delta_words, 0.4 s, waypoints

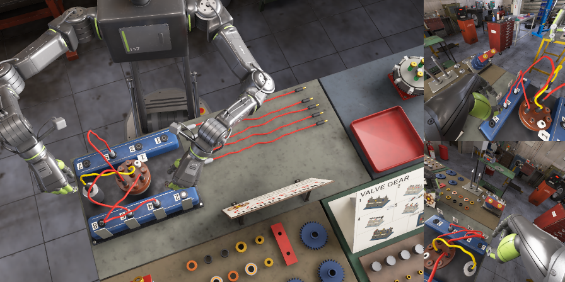R -394 1114 354, 19 98 10, 38 2 -93, 13, tips 15 28 124, 15 67 125, 7 44 74, -10 40 66, -22 39 59. L -128 1191 392, -51 85 12, 18 -3 98, 11, tips 15 -29 125, 15 -65 125, 6 -44 75, -10 -40 67, -21 -39 60. Base. Camera 1458, 0 92 40, 100 0 0

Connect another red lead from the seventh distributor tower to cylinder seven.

R right 145 up 6 away 24 tipnear 5 cw 16 tipleft 16 close 1t500500500i500500500m500500500r500500500l500500499 L right 140 up 40 away 7 tipnear 2 ccw 8 tipright 21 close 1t500500500i500500500m500500500r500500499l500500500 B500500500
